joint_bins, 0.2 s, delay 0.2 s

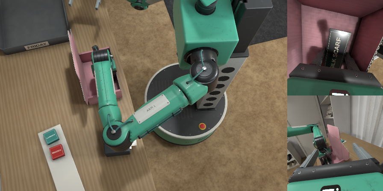R joints 33 22 0 116 -84 80 -31, 552 -148 288, 22 97 -12, 98 -22 2, 110. L joints 80 33 -94 115 -102 81 5, 487 76 16, 2 -7 -100, -98 -21 -1, 63. Torso joints 559. Base. Camera 333 730 1310, -2 -38 -92, -100 5 0

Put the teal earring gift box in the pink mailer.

128 128 128 128 128 128 128 255 128 129 128 128 128 128 128 146 128 128 128 128
